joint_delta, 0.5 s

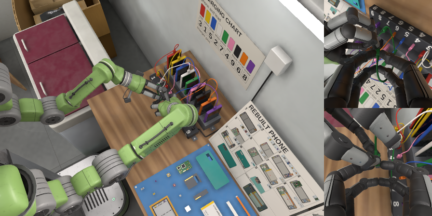R joints -4 12 64 30 84 -124 57, 592 0 155, 0 64 -77, 100 0 0, 8, tips 19 -13 131, 18 11 131, -18 6 130, -18 -6 130. L joints -8 -16 51 90 49 -88 -35, 599 30 195, 67 -48 -56, -1 76 -65, 2, tips 18 8 146, 18 -10 146, -18 -5 147, -18 5 147. Torso joints 732. Base. Camera 366 -433 1172, 19 37 -91, 87 -49 -2

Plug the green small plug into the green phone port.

R500500500500499500500502t500498500i500502500m500502500r500498500 L500500500500500500500498t500469480i500542468m500543465r500457465 B500500500
